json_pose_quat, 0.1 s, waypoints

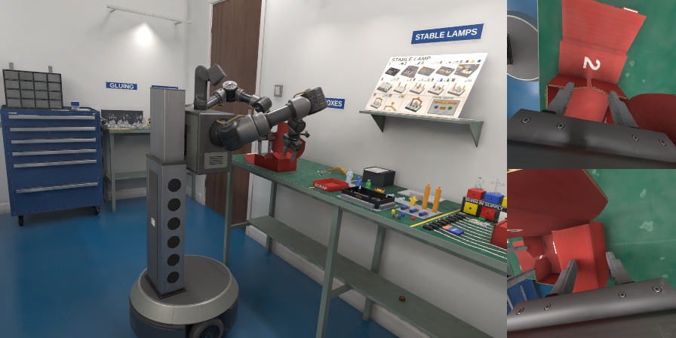R 549 -101 89, 19 38 -90, 9 -92 -37, 52. L 547 113 75, 3 0 -100, 100 0 3, 62. Base. Camera -667 -1408 418, 58 78 -23, 81 -58 7
{"right": {"position": [0.549, -0.101, 0.089], "rotation": [0.193, -0.976, -0.025, -0.102], "gripper": 0.052}, "left": {"position": [0.547, 0.113, 0.075], "rotation": [0.011, 0.707, 0.707, 0.009], "gripper": 0.062}, "base": [0.000, 0.000, 0.000]}

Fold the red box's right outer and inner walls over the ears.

{"right": {"position": [0.545, -0.085, 0.073], "rotation": [0.159, -0.979, -0.026, -0.125], "gripper": 0.053}, "left": {"position": [0.548, 0.113, 0.069], "rotation": [0.009, 0.707, 0.707, 0.008]}}
